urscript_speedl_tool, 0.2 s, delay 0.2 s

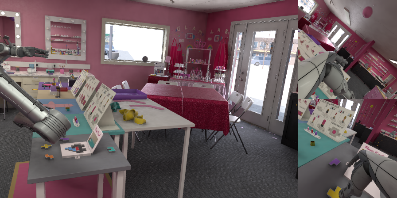R -479 508 1236, -10 97 23, 83 -4 56, 51, tips 11 5 134, 16 97 136, 7 47 80, -11 43 71. L -700 81 1542, 87 17 -47, -49 9 -87, 104, tips 9 10 133, 25 -112 135, 7 -113 135, -11 -113 131. Base. Camera 1371, 2 21 98, 100 -7 0

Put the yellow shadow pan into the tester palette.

speedl(in_tool([-0.012, -0.041, 0.035, -0.01, 0.03, 0.07]), a=5) # right
rq_move(129) # right
set_thumb([0.000, 0.000, 0.000]) # right
set_index([0.000, 0.000, 0.000]) # right
set_middle([0.000, 0.000, 0.000]) # right
set_ring([0.000, 0.000, 0.000]) # right
speedl(in_tool([0.000, 0.000, 0.000, 0.00, 0.00, 0.00]), a=5) # left
rq_move(0) # left
set_thumb([0.000, 0.000, 0.000]) # left
set_index([0.000, 0.000, 0.000]) # left
set_middle([0.000, 0.000, 0.000]) # left
set_ring([0.000, 0.000, 0.000]) # left
set_base([0.000, 0.000, 0.00])
